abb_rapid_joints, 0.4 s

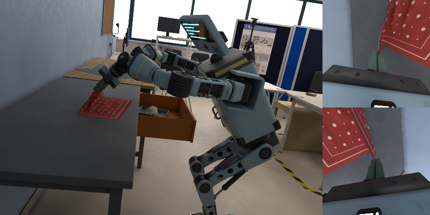R joints 135 35 -93 88 61 -72 -26, 716 -206 320, 67 -7 -74, 73 -9 68, 2. L joints 128 29 -85 74 65 -65 -48, 762 179 311, 67 -9 -74, -74 9 -67, 2. Torso joints 295. Base. Camera 541 1458 618, -8 -96 -27, -99 5 13
T_ROB_R: MoveAbsJ [134.5,34.9,-92.7,87.6,61.2,-72.1,-25.7], vmax, fine, tool0;
T_ROB_R: g_MoveTo 1.7;
T_ROB_L: MoveAbsJ [128.0,29.5,-84.6,73.9,64.5,-64.7,-48.0], vmax, fine, tool0;
T_ROB_L: g_MoveTo 1.7;
Set_torso [295.0];
Set_base [0.0,0.0,0.0];

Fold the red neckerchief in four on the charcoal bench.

T_ROB_R: MoveAbsJ [131.8,40.1,-95.4,102.0,56.0,-74.1,-15.0], vmax, fine, tool0;
T_ROB_R: g_MoveTo 0.3;
T_ROB_L: MoveAbsJ [125.7,36.6,-88.3,89.4,60.5,-64.7,-38.0], vmax, fine, tool0;
T_ROB_L: g_MoveTo 0.4;
Set_torso [292.2];
